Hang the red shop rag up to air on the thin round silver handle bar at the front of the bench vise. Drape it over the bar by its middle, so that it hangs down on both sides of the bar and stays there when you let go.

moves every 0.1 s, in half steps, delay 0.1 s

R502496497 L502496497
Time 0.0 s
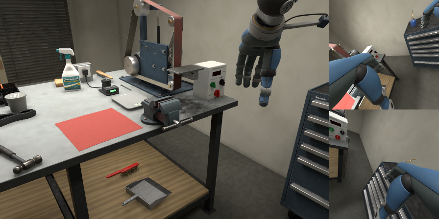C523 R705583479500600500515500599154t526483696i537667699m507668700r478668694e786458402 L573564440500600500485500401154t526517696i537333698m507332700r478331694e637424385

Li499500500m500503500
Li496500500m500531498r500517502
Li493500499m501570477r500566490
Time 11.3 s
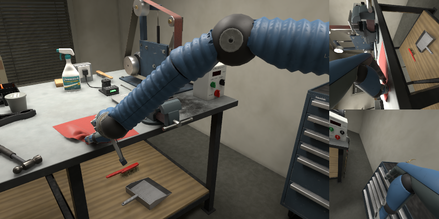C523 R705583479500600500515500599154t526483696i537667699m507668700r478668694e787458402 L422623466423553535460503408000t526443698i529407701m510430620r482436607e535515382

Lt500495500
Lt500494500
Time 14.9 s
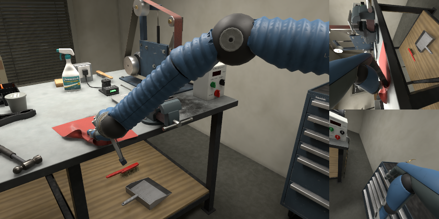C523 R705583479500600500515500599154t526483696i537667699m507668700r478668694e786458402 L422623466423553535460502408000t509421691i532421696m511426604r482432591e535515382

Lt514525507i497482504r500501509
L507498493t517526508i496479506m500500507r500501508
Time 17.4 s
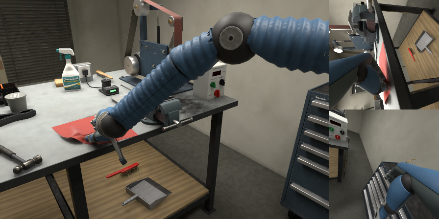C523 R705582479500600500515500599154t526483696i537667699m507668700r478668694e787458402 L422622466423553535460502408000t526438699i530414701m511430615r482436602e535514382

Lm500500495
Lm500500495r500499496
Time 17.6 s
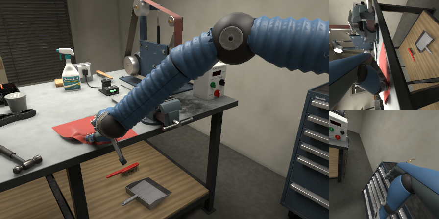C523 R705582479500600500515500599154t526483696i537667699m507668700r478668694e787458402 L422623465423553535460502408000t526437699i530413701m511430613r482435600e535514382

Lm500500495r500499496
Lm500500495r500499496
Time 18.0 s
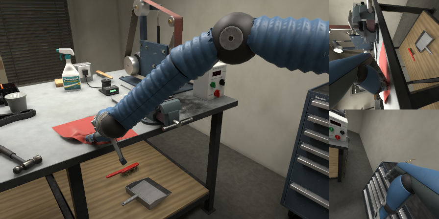C523 R705582479500600500515500599154t526483696i537667699m507668700r478668694e787458402 L422623465423553535460502408000t526436699i530413701m511430606r482434594e535514382

L508484495r500498497
L508470498498498499500m500498498
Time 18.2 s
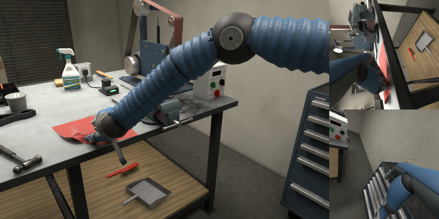C523 R705582479500600500515500599154t526483696i537667699m507668700r478668694e787458402 L422623465423553535460502408000t526436699i530413701m511430603r482434592e535514382

L511450502r499498498
L513428506498496496500
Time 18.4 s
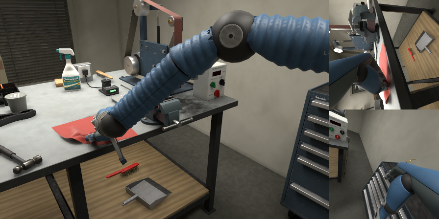C523 R705583479500600500515500599154t526483696i537667699m507668700r478668694e787458402 L422622465423553534460502408000t526436699i530413701m511429602r482432591e536512382

L516408508497494493500e523442527
L518390512495490490500e531426532
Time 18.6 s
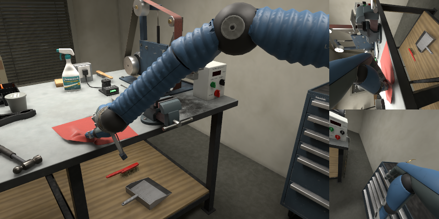C523 R705583479500600500515500599154t526483696i537667699m507668700r478668694e787458402 L422617466423554534461502408000t526436699i530413701m511428601r481431590e537508384

L522376514495488490500
L522364517493486488500
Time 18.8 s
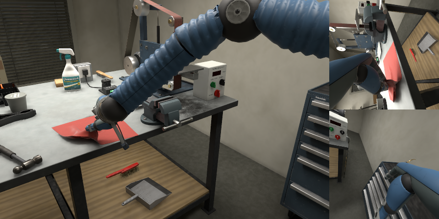C523 R705582479500600499515500599154t526483696i537667699m507668700r478668694e787458402 L424609466424556532463502407000t526436699i530413701m511428601r481431590e540500386

L522360517493486488500
L522358517492486487500
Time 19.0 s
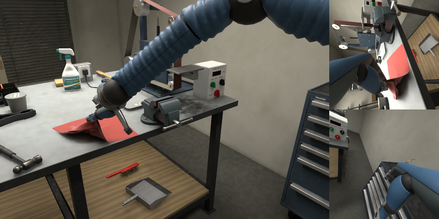C523 R705583479500600499515501599154t526483696i537667699m507668700r478668694e787458402 L425599468425559529466502406000t526436699i530413701m511428601r481431590e544491389

L523358515493486486500
L523358515493486486500
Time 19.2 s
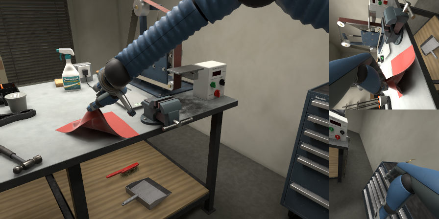C523 R705583479500600499515501599154t526483696i537667699m507668700r478668694e787458402 L427588469426563525469502405000t526436699i530413701m511428601r481431590e549483392

L526360512494484487500
L528362511495484485500e555458536
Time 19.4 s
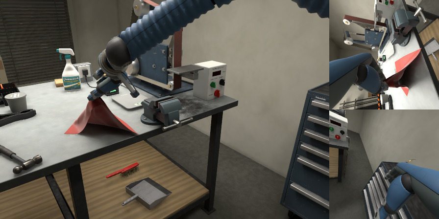C523 R705583479500600499515501599154t526483696i537667699m507668700r478668694e787458402 L429576470428566521473501404000t526436699i530413701m511428601r481431590e555476394

L531362508495484485500e554466535
L532364506495484482500e550476533
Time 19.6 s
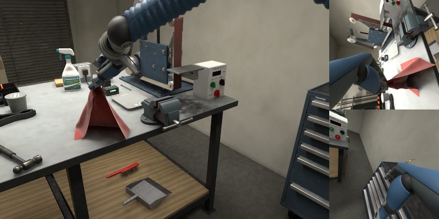C523 R705583479500600500515500599154t526483696i537667699m507668700r478668694e787458402 L431565471431570517477501403000t526436699i530413701m511428601r481431590e560471397

L533364505495484482500
L531372503496484483500
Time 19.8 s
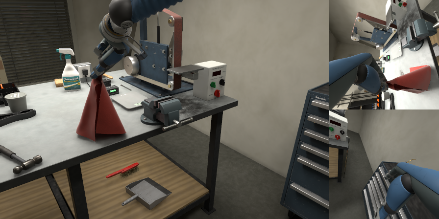C523 R705583479500600500515500599154t526483696i537667699m507668700r478668694e787458402 L434555471434573514481501402000t526436699i530413701m511428601r481431590e565466398

L529380502495484485500
L528396501497486486500
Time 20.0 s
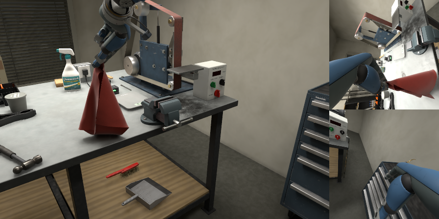C523 R705583479500600500515500599154t526483696i537667699m507668700r478668694e787458402 L436544472437577510485501401000t526436699i530413701m511428601r481431590e569464400

L525410502498488489500
L517436499498490492500
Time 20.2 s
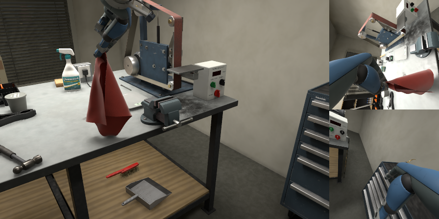C523 R705582479500600500515500599154t526483696i537667699m507668700r478668694e787458402 L439535472440580507489501401000t526436699i530413701m511428601r481431590e572462402

L510462499
hold
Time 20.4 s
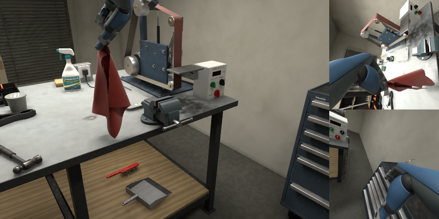C523 R705583479500600500515500599154t526483696i537667699m507668700r478668694e787458402 L440529472443582505492500400000t526436699i530413701m511428601r481431590e573462402

hold
hold
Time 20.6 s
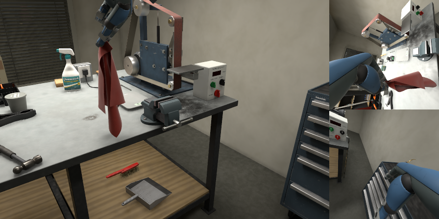C523 R705582479500600500515500599154t526483696i537667699m507668700r478668694e787458402 L441528472444582504494500400000t526436699i530413701m511428601r481431590e573462403

L505494496
hold
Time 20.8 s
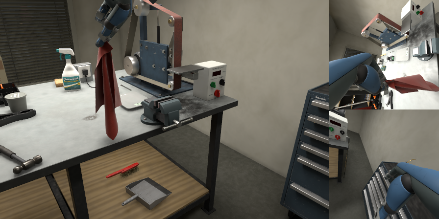C523 R705583479500600500515500599154t526483696i537667699m507668700r478668694e787458402 L440528472443582504494500400000t526436699i530413701m511428601r481431590e573462403

hold
hold
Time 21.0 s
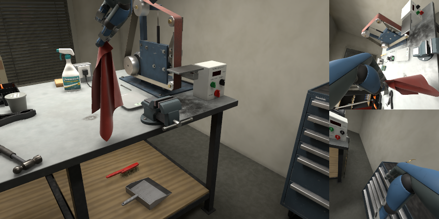C523 R705582479500600500515500599154t526483696i537667699m507668700r478668694e787458402 L440528472443582504494500400000t526436699i530413701m511428601r481431590e573462403

hold
hold
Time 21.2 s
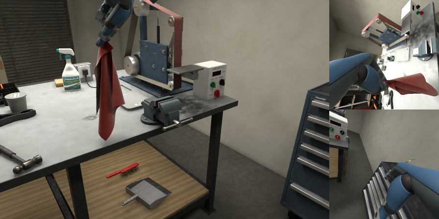C523 R705582479500600500515500599154t526483696i537667699m507668700r478668694e787458402 L441528472443582504494500400000t526436699i530413701m511428601r481431590e573461403

hold
hold
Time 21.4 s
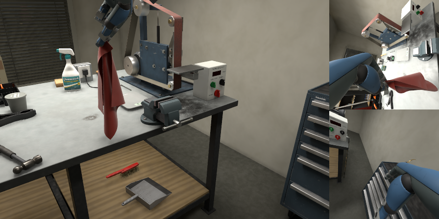C523 R705582479500600500515500599154t526483696i537667699m507668700r478668694e787458402 L440528472443582504494500400000t526436699i530413701m511428601r481431590e573462403

hold
hold
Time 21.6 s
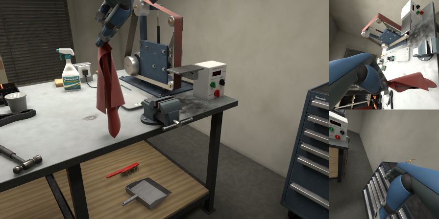C523 R705583479500600500515500599154t526483696i537667699m507668700r478668694e787458402 L440528472443582504494500400000t526436699i530413701m511428601r481431590e573462403

hold
hold
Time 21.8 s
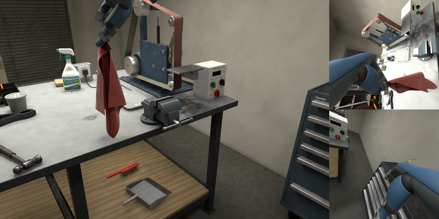C523 R705583479500600500515500599154t526483696i537667699m507668700r478668694e787458402 L441528472443582504494500400000t526436699i530413701m511428601r481431590e573462403

hold
hold
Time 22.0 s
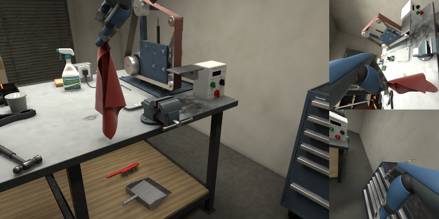C523 R705583479500600500515500599154t526483696i537667699m507668700r478668694e787458402 L441528472443582504494500400000t526436699i530413701m511428601r481431590e573462403

hold
hold
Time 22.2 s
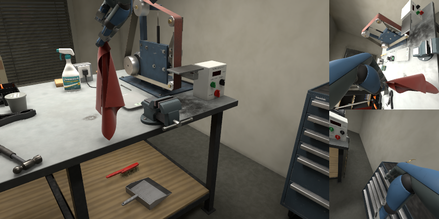C523 R705583479500600500515500599154t526483696i537667699m507668700r478668694e787458402 L440528472443582504494500400000t526436699i530413701m511428601r481431590e573462403

hold
hold
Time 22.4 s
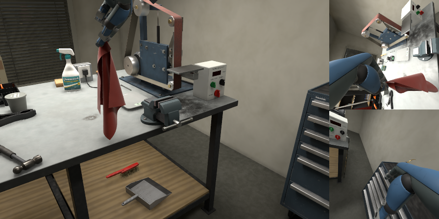C523 R705582479500600500515500599154t526483696i537667699m507668700r478668694e787458402 L440528472443582504494500400000t526436699i530413701m511428601r481431590e573462403

hold
hold
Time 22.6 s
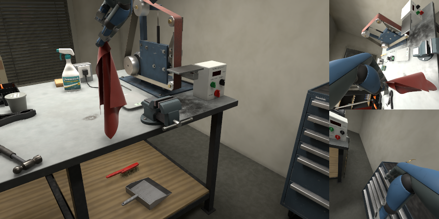C523 R705582479500600500515500599154t526483696i537667699m507668700r478668694e787458402 L440528472443582504494500400000t526436699i530413701m511428601r481431590e573462403

hold
hold
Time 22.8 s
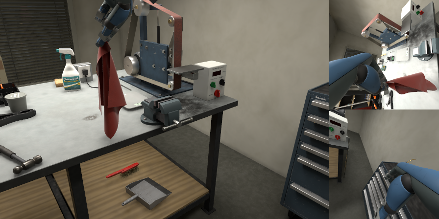C523 R705582479500600500515500599154t526483696i537667699m507668700r478668694e787458402 L440528472443582504494500400000t526436699i530413701m511428601r481431590e573462403

hold
hold
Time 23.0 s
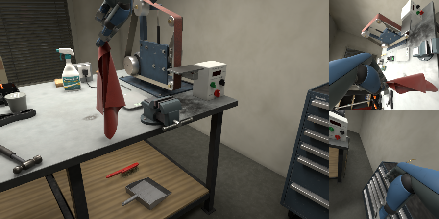C523 R705582479500600500515500599154t526483696i537667699m507668700r478668694e787458402 L440528472443582504494500400000t526436699i530413701m511428601r481431590e573462403

hold
hold
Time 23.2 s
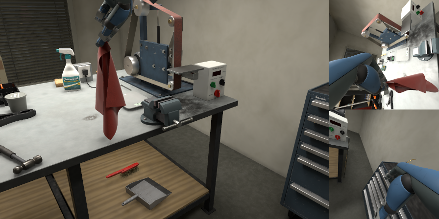C523 R705582479500600500515500599154t526483696i537667699m507668700r478668694e787458402 L440528472443582504494500400000t526436699i530413701m511428601r481431590e573462403

hold
hold
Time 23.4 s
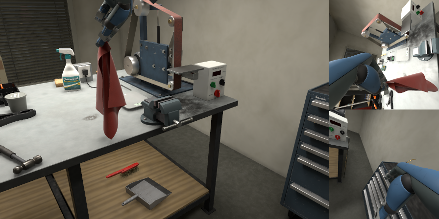C523 R705582479500600500515500599154t526483696i537667699m507668700r478668694e787458402 L440528472443582504494500400000t526436699i530413701m511428601r481431590e573462403

hold
hold
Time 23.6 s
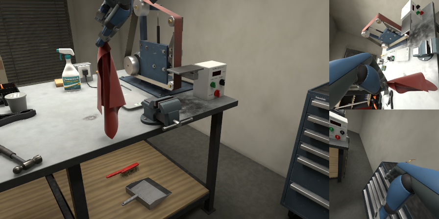C523 R705582479500600500515500599154t526483696i537667699m507668700r478668694e787458402 L440528472443582504494500400000t526436699i530413701m511428601r481431590e573462403

hold
hold
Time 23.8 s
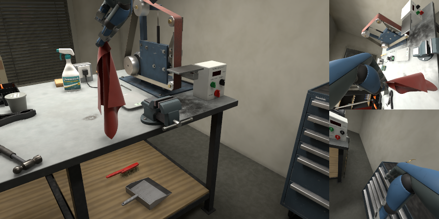C523 R705582479500600500515500599154t526483696i537667699m507668700r478668694e787458402 L440528472443582504494500400000t526436699i530413701m511428601r481431590e573462403

hold
hold
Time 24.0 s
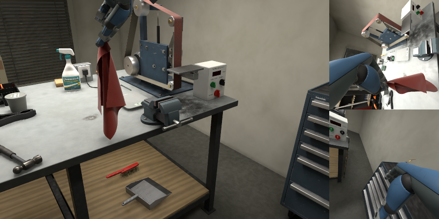C523 R705582479500600500515500599154t526483696i537667699m507668700r478668694e787458402 L440528472443582504494500400000t526436699i530413701m511428601r481431590e573462403

hold
hold
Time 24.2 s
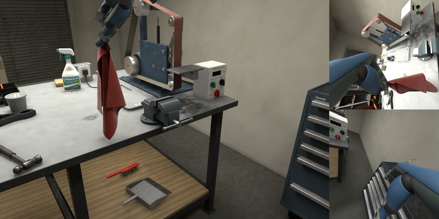C523 R705583479500600500515500599154t526483696i537667699m507668700r478668694e787458402 L441528472443582504494500400000t526436699i530413701m511428601r481431590e573462403

L522500488
L542506479
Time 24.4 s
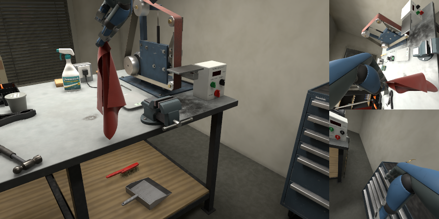C523 R705583479500600500515500599154t526483696i537667699m507668700r478668694e787458402 L440528472443582504494500400000t526436699i530413701m511428601r481431590e573462403

L566510469e551462507
L581512464
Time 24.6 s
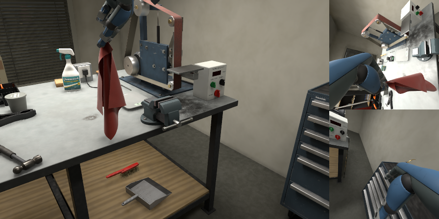C523 R704583479500600500515500599154t526483696i537667699m507668700r478668694e787458402 L443529471443582504494500400000t526436699i530413701m511428601r481431590e576459403

L591518459
L595528457
